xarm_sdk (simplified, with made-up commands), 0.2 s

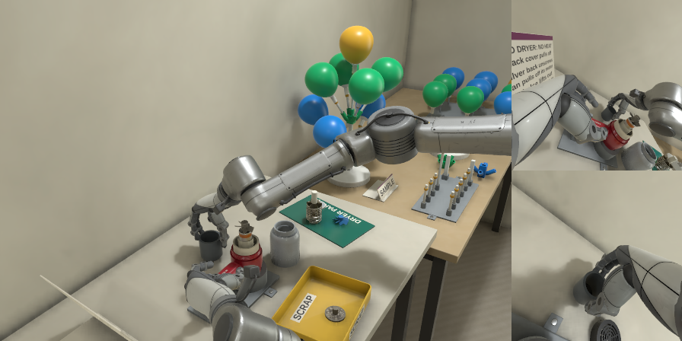R 830 28 52, 0 0 -100, 100 0 0, 59, tips 12 12 134, 26 88 135, 7 87 136, -11 46 61. L 644 187 151, 32 -89 -33, -94 -34 0, 30, tips 13 -19 134, 16 -82 135, 7 -47 81, -11 -43 72. Base. Camera 158 702 735, 54 -70 -46, -80 -59 -4
right.set_servo_cartesian([830.2, 28.3, 52.4, -179.9, 0.0, 90.0])
right.set_gripper_position(486)
right.move_thumb(12.3, 12.1, 134.1)
right.move_index(26.1, 87.8, 135.2)
right.move_middle(6.5, 87.2, 135.6)
right.move_ring(-10.7, 46.1, 61.3)
left.set_servo_cartesian([644.1, 187.4, 151.2, 179.7, -70.4, -69.9])
left.set_gripper_position(244)
left.move_thumb(13.4, -18.8, 134.0)
left.move_index(16.5, -82.5, 135.4)
left.move_middle(6.9, -47.0, 80.7)
left.move_ring(-10.6, -43.4, 71.8)
base.move(0.0, 0.0, 0.0)

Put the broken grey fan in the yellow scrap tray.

right.set_servo_cartesian([830.2, 28.3, 52.7, -180.0, 0.0, 90.0])
right.set_gripper_position(557)
right.move_thumb(11.6, 8.2, 134.0)
right.move_index(26.1, 91.9, 135.2)
right.move_middle(6.5, 92.1, 135.6)
right.move_ring(-10.7, 43.1, 68.3)
left.set_servo_cartesian([644.2, 187.5, 151.1, 179.8, -70.4, -70.0])
left.move_thumb(13.2, -18.6, 134.1)
left.move_index(16.5, -82.5, 135.3)
left.move_middle(6.8, -47.0, 80.9)
left.move_ring(-10.6, -43.2, 72.1)
base.move(-0.1, 0.0, 0.0)
